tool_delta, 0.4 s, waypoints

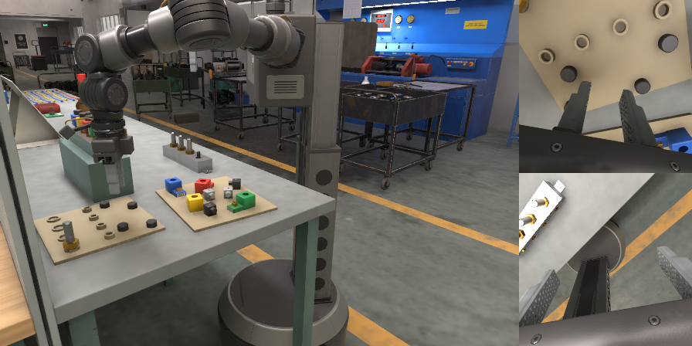R -254 90 1479, 0 100 0, -13 0 99, 110. L -328 308 787, 0 100 1, -10 -1 100, 33. Base. Camera 1253, 0 33 94, 100 0 0

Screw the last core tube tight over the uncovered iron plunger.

R500500500 L560380498500501443500 B500500500
